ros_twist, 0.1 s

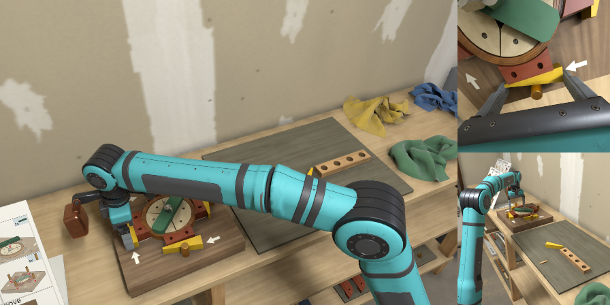R 397 742 926, 0 0 -100, -98 -21 0, 99. Camera -212 537 1710, 74 -8 -67, -11 -99 -1

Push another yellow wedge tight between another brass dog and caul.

twist: {linear: {x: 0.000, y: 0.000, z: 0.000}, angular: {x: 0.00, y: 0.00, z: 0.00}}
gripper: {position: 0.089}
